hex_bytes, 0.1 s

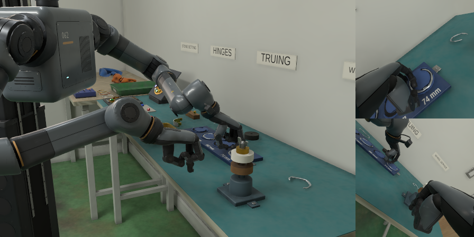R 29 354 782, 32 95 0, 89 -30 35, 0, tips 23 44 81, 24 48 124, 6 44 75, -13 40 67. L 170 409 1052, 2 100 -10, -96 -1 -29, 0, tips 17 -34 107, 25 -55 109, 6 -44 69, -13 -41 62. Camera 433, 0 27 96, 100 1 0

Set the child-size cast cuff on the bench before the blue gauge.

800800800800800800FFF80080080080080080080080080080080080080F80579E800800800F378007EC801800800800800800810800800810
